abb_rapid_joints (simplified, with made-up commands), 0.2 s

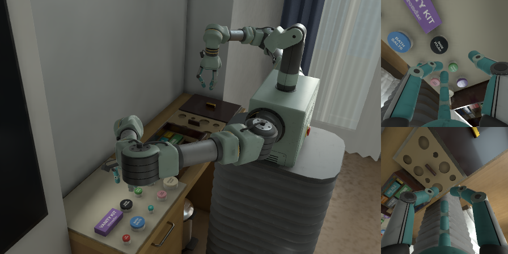R joints 108 64 -95 115 -119 118 -9, 419 -337 228, 0 0 -100, -94 -34 0, 26, tips 0 -21 147, 18 10 147, -18 10 147. L joints 99 58 -110 115 116 -89 -97, 436 294 95, 1 -3 -100, 100 0 1, 40, tips 0 58 147, 11 -6 147, -12 -7 147. Torso joints 363. Base. Camera -150 1165 985, 34 -78 -52, -90 -42 5
T_ROB_R: MoveAbsJ [107.7,64.3,-95.2,115.1,-118.8,118.5,-9.0], v10, fine, tool0;
T_ROB_R: g_MoveTo 25.9;
T_ROB_R: Set_thumb [0.0,-21.3,146.8];
T_ROB_R: Set_index [18.1,10.3,146.8];
T_ROB_R: Set_middle [-18.0,10.3,146.8];
T_ROB_L: MoveAbsJ [98.6,57.9,-109.7,115.2,115.8,-89.4,-97.2], v10, fine, tool0;
T_ROB_L: g_MoveTo 40.3;
T_ROB_L: Set_thumb [0.0,58.4,146.7];
T_ROB_L: Set_index [10.9,-5.8,146.9];
T_ROB_L: Set_middle [-11.7,-7.2,146.5];
Set_torso [362.5];
Set_base [0.0,0.0,0.0];

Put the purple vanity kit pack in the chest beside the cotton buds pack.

T_ROB_R: g_MoveTo 26.2;
T_ROB_R: Set_thumb [0.0,-21.8,146.9];
T_ROB_R: Set_index [18.4,10.3,146.9];
T_ROB_R: Set_middle [-18.4,10.4,146.9];
T_ROB_L: MoveAbsJ [96.5,66.3,-108.9,111.4,115.3,-90.2,-108.6], v300, fine, tool0;
T_ROB_L: g_MoveTo 40.6;
T_ROB_L: Set_thumb [0.0,58.2,146.7];
T_ROB_L: Set_index [11.1,-6.9,147.1];
T_ROB_L: Set_middle [-11.8,-7.4,146.6];
